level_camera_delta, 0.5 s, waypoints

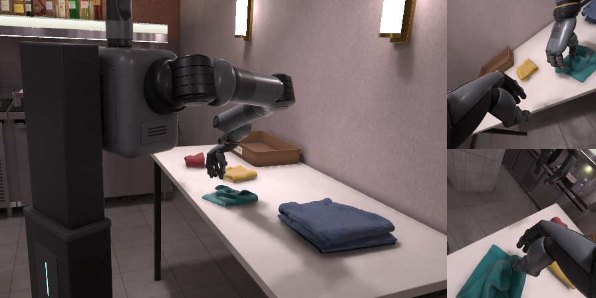R -5 478 1456, 6 100 -6, -70 9 71, 26, tips 17 25 124, 25 68 125, 6 68 125, -14 68 121. L -200 376 1553, 0 100 0, -82 0 -57, 26, tips 17 -26 124, 25 -68 125, 6 -68 125, -14 -68 121. Base. Camera 1367, 1 25 97, 100 -4 0

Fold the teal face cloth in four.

R528474469509501509501t500500500i500500500m500500500r500500500 L500500500500500500499t500500500i500500500m500500500r500500500 B500500500
